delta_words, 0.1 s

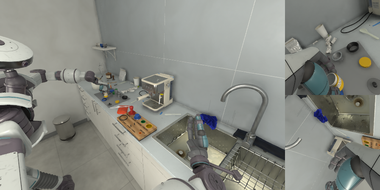R 220 372 465, 10 -70 70, 3 71 71, 36, tips 21 30 153, 34 86 155, 9 86 155. L -438 597 1268, 0 100 0, -63 0 -78, 36, tips 22 -29 153, 34 -84 155, 8 -85 154. Base. Camera 696, -2 45 89, 100 5 0

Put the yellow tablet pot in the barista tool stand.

R away 1t500500500m500500500 L right 49 up 19 near 53 cw 5 close 15t501482496i499509498m500509497 B500500500
